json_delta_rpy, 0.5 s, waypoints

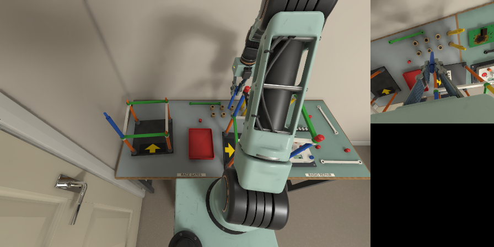R 556 -130 233, 1 0 -100, 0 -100 0, 14. Base. Head 0 57. Camera -11 135 808, 54 0 -84, 0 -100 0

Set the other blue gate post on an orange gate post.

{"arm": {"position": {"x": -16.6, "y": 156.9, "z": 108.1}, "rotation": {"roll": 0.1, "pitch": 0.3, "yaw": 0.0}, "grip": 0.06}, "head": {"pan": -0.1, "tilt": -0.1}}
